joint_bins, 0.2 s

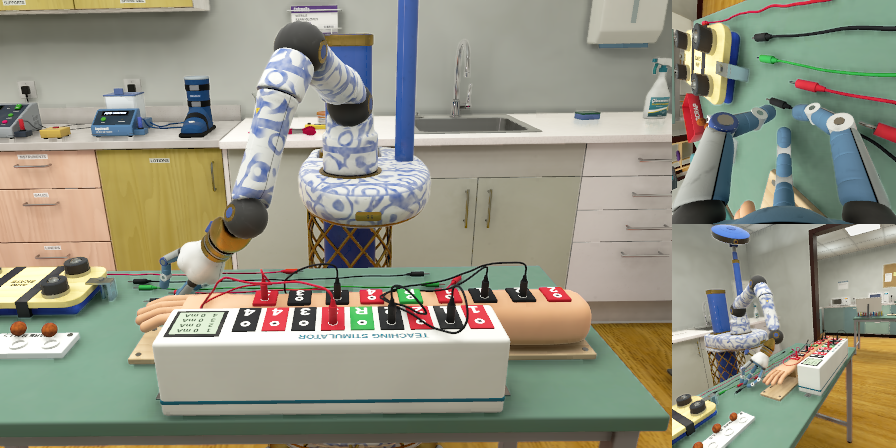R joints 17 60 -8 93 -60 47 -38, 446 -356 833, -26 -67 -69, 26 64 -72, 24, tips 0 -20 147, 17 10 147, -17 10 147. Torso joints 580. Base. Camera 1356 -24 1297, -94 -1 -34, -1 100 -2

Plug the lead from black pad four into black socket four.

128 128 128 127 128 128 127 42 128 128 128 128 128 128 128 128 128 128 128 128 128
